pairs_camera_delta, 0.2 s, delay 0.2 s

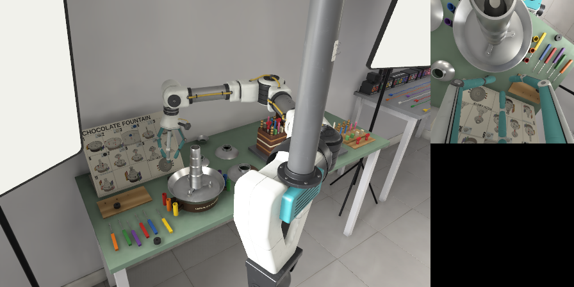R -192 58 1288, -10 88 47, -86 16 -48, 37, tips 0 -25 200, 21 13 200, -21 13 199. Base. Camera 907, 1 -85 -52

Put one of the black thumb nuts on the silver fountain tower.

position x=-8 y=+47 z=+112 rotation rx=+0.1 ry=+0.6 rz=+1.3 grip=+1 thumb thumb_x=+0 thumb_y=+0 thumb_z=+0 index index_x=+0 index_y=+0 index_z=+0 middle middle_x=+0 middle_y=+0 middle_z=+0 | base forward=+0 left=+0 turn_left=+0.0
